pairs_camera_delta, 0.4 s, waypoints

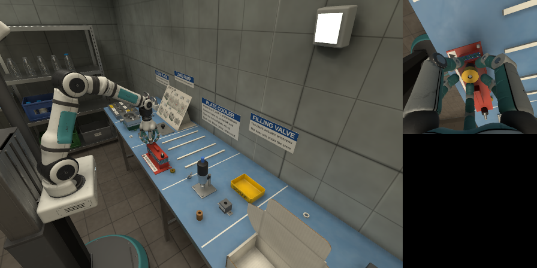R -330 38 1252, 0 86 51, 82 29 -49, 44, tips 0 -30 147, 28 -9 146, 18 24 147, -17 24 146, -28 -10 146. Base. Camera 786, 0 -86 -51

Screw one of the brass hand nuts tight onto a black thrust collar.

position x=+0 y=+0 z=+1 rotation rx=+0.1 ry=-41.8 rz=-25.1 grip=-9 thumb thumb_x=+0 thumb_y=+3 thumb_z=+0 index index_x=-2 index_y=+1 index_z=+0 middle middle_x=-2 middle_y=-3 middle_z=-1 ring ring_x=+2 ring_y=-2 ring_z=+0 little little_x=+2 little_y=+1 little_z=+0 | base forward=+0 left=+0 turn_left=+0.0
